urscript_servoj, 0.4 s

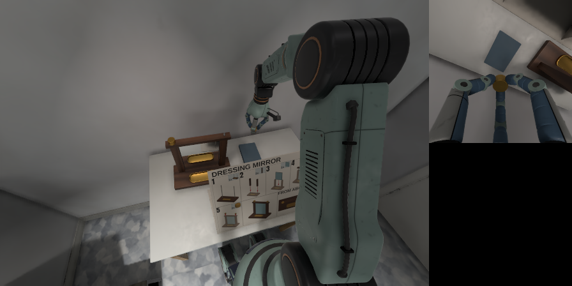R joints 15 28 93 2 53 -99, 484 -141 198, -5 0 -100, 12 99 -1, 22, tips 0 -19 147, 16 9 146, -17 10 147. Torso joints 258. Base. Camera 45 188 758, 58 -18 -80, -30 -96 0
servoj([0.2695, 0.4920, 1.6229, 0.0326, 0.9265, -1.7338])
rq_move(216)
set_thumb([0.000, -0.019, 0.147])
set_index([0.016, 0.009, 0.146])
set_middle([-0.017, 0.010, 0.147])
set_torso([0.258])
set_base([0.000, 0.000, 0.0000])

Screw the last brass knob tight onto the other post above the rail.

servoj([0.2266, 0.4005, 1.6747, 0.0300, 0.9490, -1.9937])
rq_move(243)
set_thumb([0.000, -0.009, 0.143])
set_index([0.008, 0.004, 0.142])
set_middle([-0.005, 0.000, 0.140])
